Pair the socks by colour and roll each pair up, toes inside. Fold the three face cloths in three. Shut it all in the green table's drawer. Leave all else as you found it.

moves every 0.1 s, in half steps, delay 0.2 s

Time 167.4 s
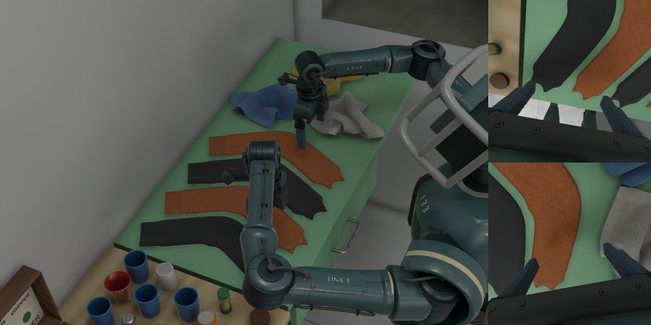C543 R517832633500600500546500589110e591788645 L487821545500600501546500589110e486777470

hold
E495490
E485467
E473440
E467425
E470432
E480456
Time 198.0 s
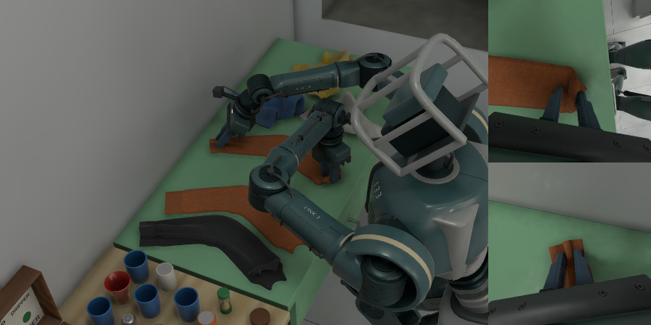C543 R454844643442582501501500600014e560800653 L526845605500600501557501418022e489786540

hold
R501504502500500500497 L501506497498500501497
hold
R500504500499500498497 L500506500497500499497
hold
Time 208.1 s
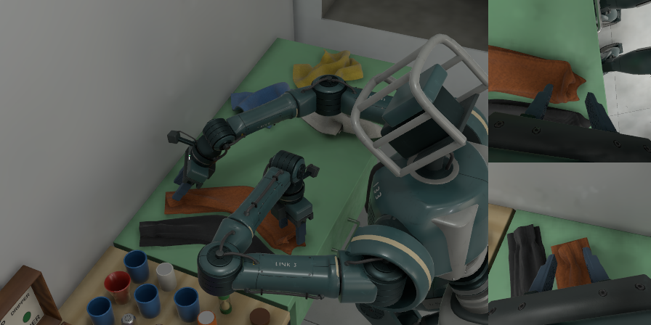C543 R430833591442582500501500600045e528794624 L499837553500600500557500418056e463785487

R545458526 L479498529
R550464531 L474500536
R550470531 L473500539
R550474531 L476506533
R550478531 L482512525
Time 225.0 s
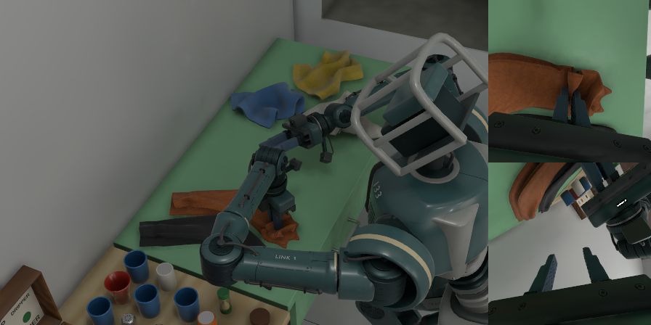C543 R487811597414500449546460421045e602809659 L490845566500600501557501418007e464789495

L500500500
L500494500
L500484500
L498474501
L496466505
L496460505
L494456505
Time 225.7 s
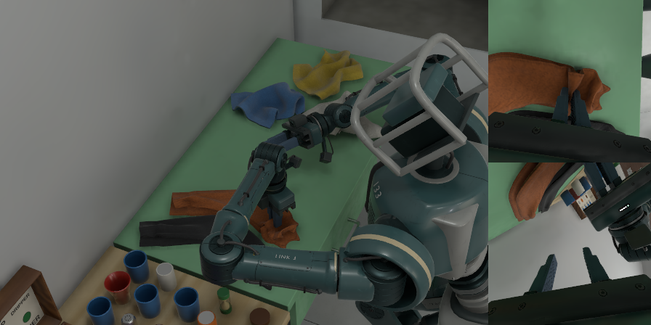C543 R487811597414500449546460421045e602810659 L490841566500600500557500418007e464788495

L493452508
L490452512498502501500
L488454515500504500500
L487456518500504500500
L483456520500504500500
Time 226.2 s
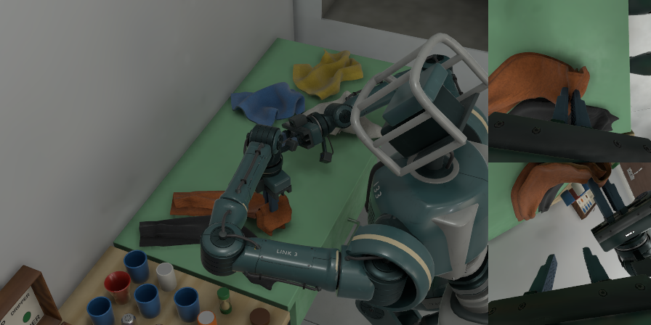C543 R487811597414500449546460421045e602810659 L488829568500600500556500417007e465782497

L482456523500506500500e509474518
L481458524e510474520
L480462526500504500500e511478526
L478464527500504500500
L478468527
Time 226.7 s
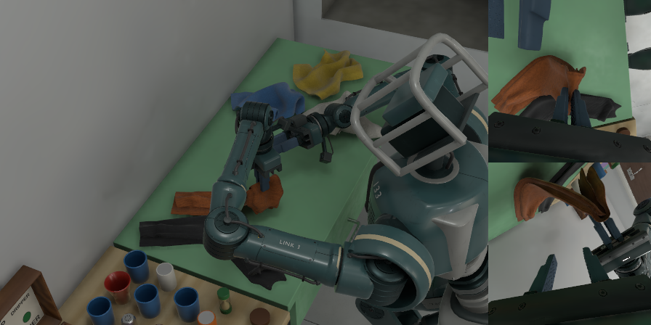C543 R487811597414500449546460421045e602810659 L483817574500600500552500415007e467776502

L477468530
L475470531
L476472533
L476476533
L476478533
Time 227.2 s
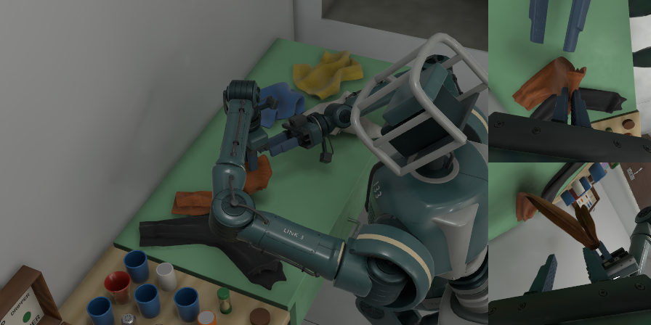C543 R487811597414500449546460421045e602810659 L477808581500600500551500414007e471771509

L478482527
L484488522
L489492514
L493496508
hold
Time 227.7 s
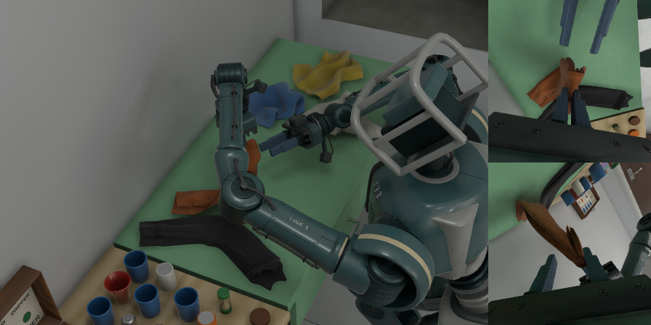C543 R487811597414500449546460421045e602810659 L471802589500600500551500414007e476769518

hold
L501500502
hold
hold
hold
L498498501
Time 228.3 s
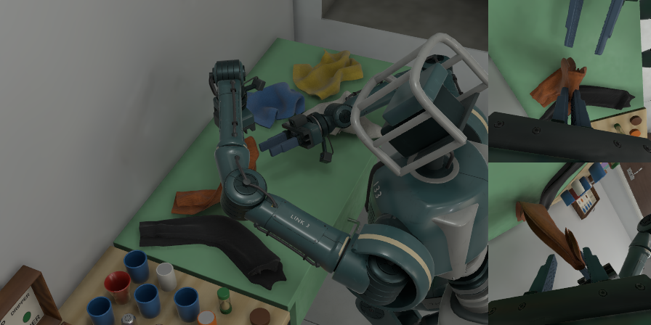C543 R487811597414500449546460421045e602810659 L471802591500600500551500414007e476769519

L497496504501500502500
L496492509504500503500
L496490513504500503500
L493486517505500502500
L493482522506500503500
L495480525507500505500
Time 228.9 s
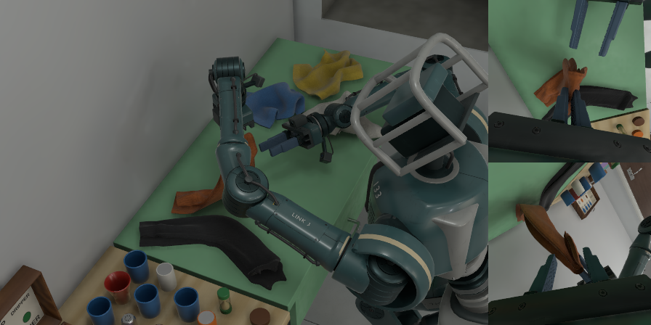C543 R487811597414500449546460421045e602810659 L470800593499600502551503414007e477768520

L497480529510500506500
L498480530511500508500
L501480529511500508500
L506484529510500506500
L510488528509500504500
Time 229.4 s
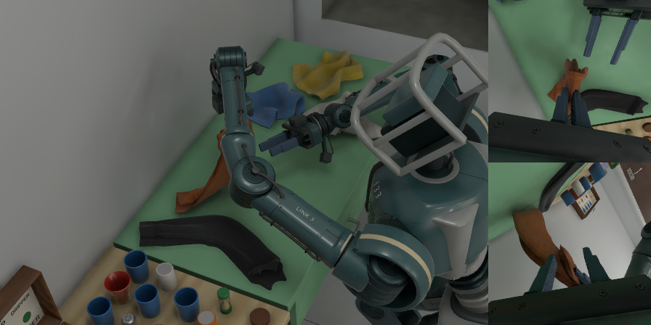C543 R487811597414500449546460421045e602810659 L469794600493599511550513415007e481765524

L517490529506500503500e517488511
L524490528506500503500
L530492527
L532492526504500503500
L533494524504500503500
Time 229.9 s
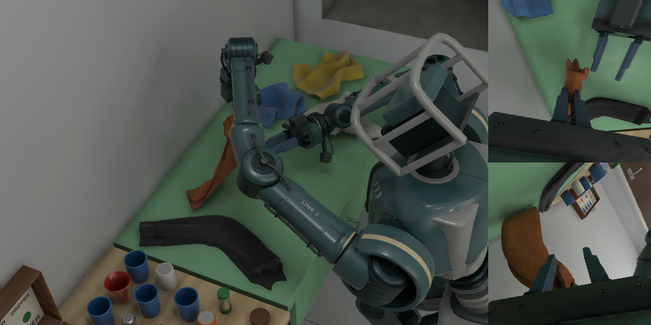C543 R487811597414500449546460421045e602810659 L473791608490598518550520416007e485763528

L535494520505500502500
L534494514505500502500
L531496508504500503500
L529498499500502500500
L528498488496502497500
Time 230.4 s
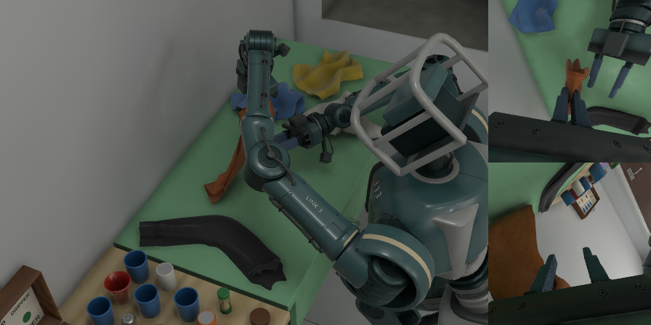C543 R487811597414500449546460421045e602810659 L483789613488597521549524417007e488762531

L527498482491500496500
L526500480487500493500
L521502480486500491500
L517502480488500490500
L513502482489500492500
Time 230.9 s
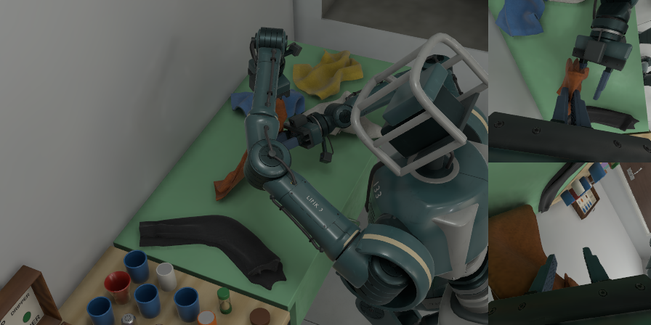C543 R487811597414500449546460421045e602810659 L490789609491599514550517415007e489761531

L511502483488500495500e506494503
L509502486488500495500e510490502
L507502487490500494500e507492501
L503502489494500497500e504494498
L503502492495500498500e504494498
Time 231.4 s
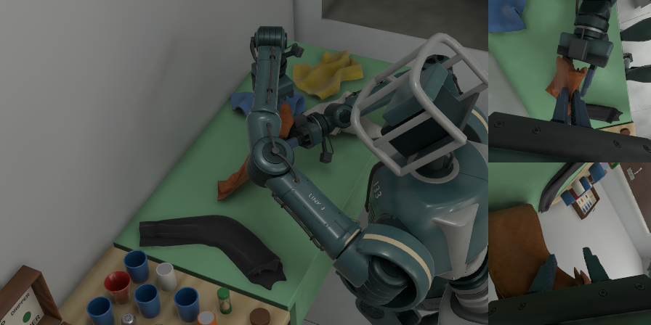C543 R487811597414500449546460421045e602810659 L493790605498600504550504414007e491760532

L500502496496500497500
L501500497
L499500498
hold
hold
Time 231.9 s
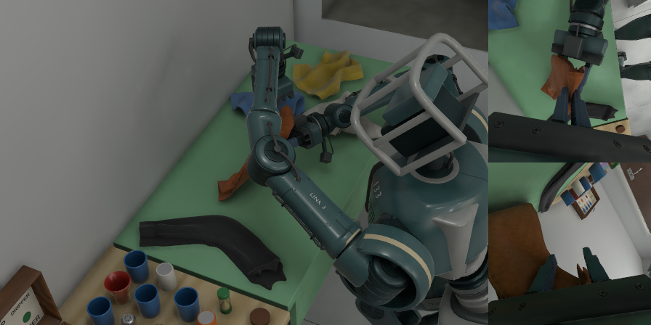C543 R487811597414500449546460421045e602810659 L494790603500600500550500414007e491759532

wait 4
L500506500
L500512500
L499518498
L499522498
L498526501
L500526500
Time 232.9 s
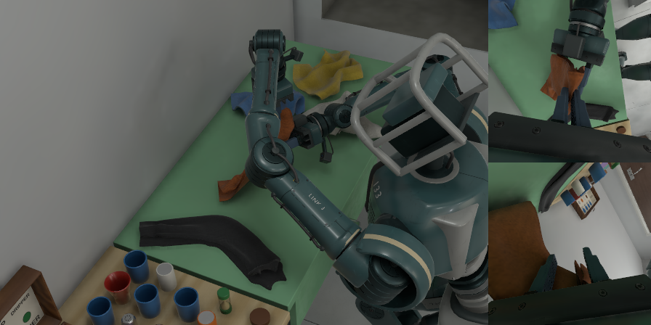C543 R487811597414500449546460421045e602810659 L493793603500600500550500414007e490760532

L500526500
L499524498
L497520499
L498514501
hold
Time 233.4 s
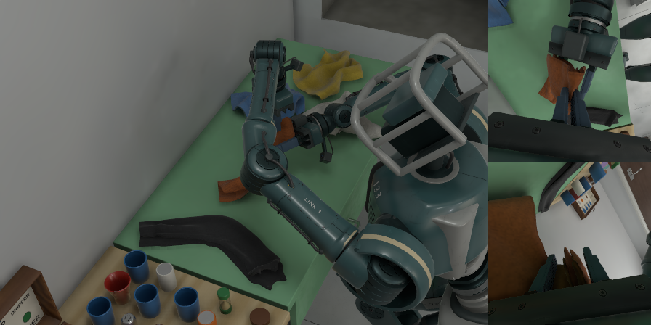C543 R487811597414500449546460421045e602810659 L493800603500600500550501414007e487764531

hold
L502500499
hold
L500500500
hold
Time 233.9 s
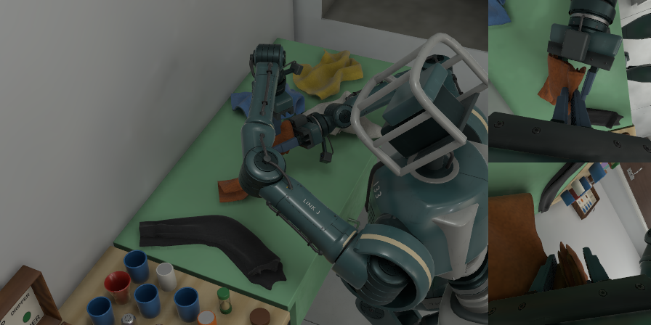C543 R487811597414500449546460421045e602810659 L493801603500600500550501414007e486765531

hold
R500500500500500500460
R500500500500500500460
R500500500500500500460
hold
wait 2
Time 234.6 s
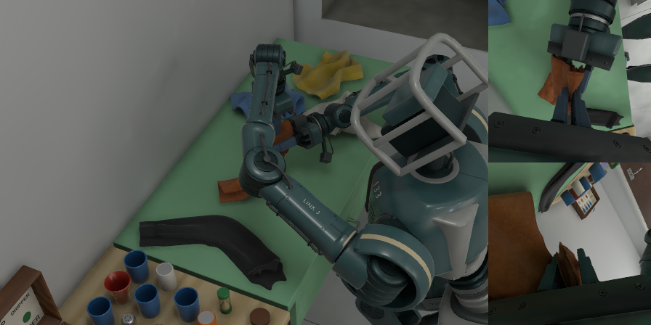C543 R487811597414500449546460421022e602810659 L493801603500600500550501414007e486765531

hold
hold
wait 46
L500500500500500500540
L500500500500500500540
L500500500500500500540
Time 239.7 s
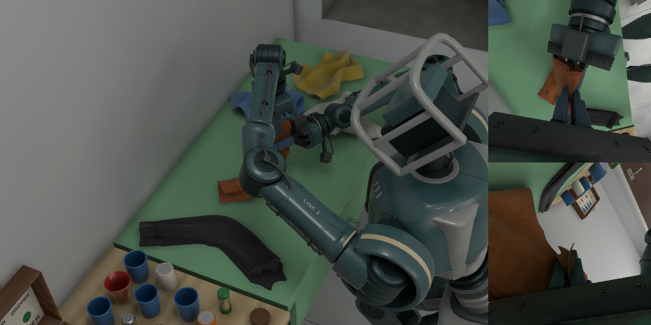C543 R487811597414500449546460421004e602810659 L493801603500600500550501414007e486765531

L500500500499500498534
hold
hold
hold
hold
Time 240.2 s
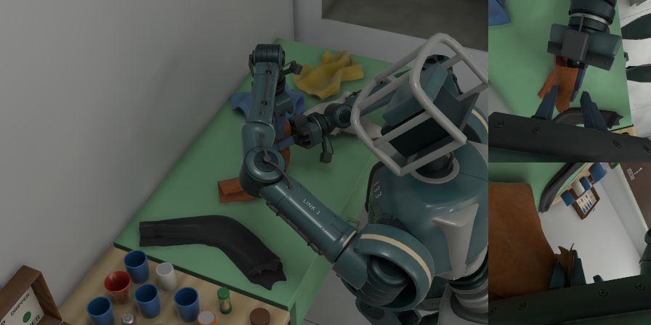C543 R487811597414500449546460421004e602810659 L493801603500600500550500414043e486765531

hold
hold
hold
hold
hold
